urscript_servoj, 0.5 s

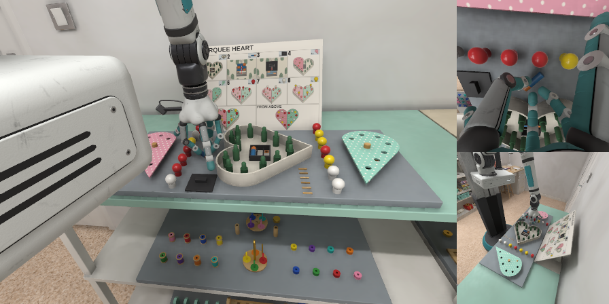R joints -13 50 108 0 21 46, 530 112 849, 0 0 -100, 85 -53 0, 20, tips 0 -18 147, 113 -37 129, 11 15 147, -11 15 147, -113 -37 129. Torso joints 799. Base. Camera 58 -228 1179, 75 42 -52, 45 -89 -8
servoj([-0.2338, 0.8725, 1.8926, -0.0076, 0.3720, 0.7995])
rq_move(222)
set_thumb([0.000, -0.018, 0.147])
set_index([0.113, -0.037, 0.129])
set_middle([0.011, 0.015, 0.147])
set_ring([-0.011, 0.015, 0.147])
set_little([-0.113, -0.037, 0.129])
set_torso([0.799])
set_base([0.000, 0.000, 0.0000])

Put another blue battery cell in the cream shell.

servoj([-0.2330, 0.9159, 1.8730, -0.0087, 0.3475, 0.8001])
set_thumb([0.000, -0.018, 0.146])
set_index([0.113, -0.036, 0.129])
set_ring([-0.010, 0.015, 0.147])
